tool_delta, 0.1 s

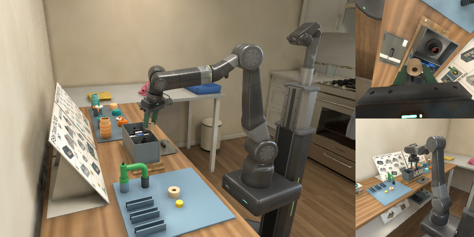R -116 404 1054, -17 98 11, -60 -1 -80, 41. Base. Camera 573, 1 34 94, 100 -3 0

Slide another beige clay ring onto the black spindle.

R451492511502499510490 B500500500
